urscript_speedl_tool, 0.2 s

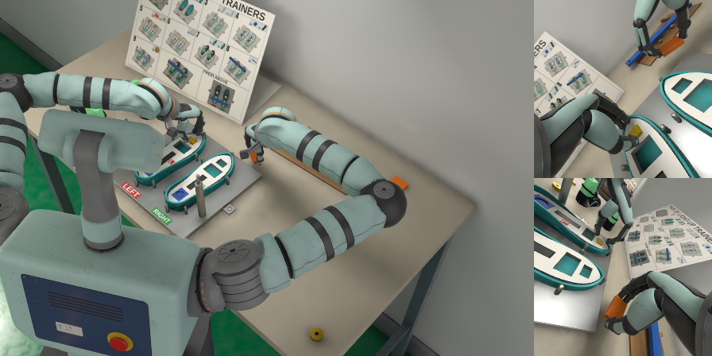R -21 1130 1013, 0 100 0, -38 0 93, 35, tips 12 15 104, 17 62 105, 3 63 105. L -180 1135 1082, 0 100 0, -71 0 -71, 21, tips 13 -21 105, 17 -55 105, 4 -55 105. Base. Camera 1195, 1 77 64, 100 -1 0

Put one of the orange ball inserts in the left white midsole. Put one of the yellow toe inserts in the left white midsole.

speedl(in_tool([0.000, 0.000, 0.000, 0.00, 0.00, 0.00]), a=5) # right
rq_move(190) # right
set_thumb([0.000, 0.000, 0.000]) # right
set_index([0.000, 0.000, 0.000]) # right
set_middle([0.000, 0.000, 0.000]) # right
speedl(in_tool([0.003, 0.108, -0.095, 0.00, 0.00, -0.02]), a=5) # left
rq_move(176) # left
set_thumb([-0.001, -0.009, 0.000]) # left
set_index([0.000, 0.000, 0.000]) # left
set_middle([0.000, 0.000, 0.000]) # left
set_base([0.000, 0.000, 0.00])
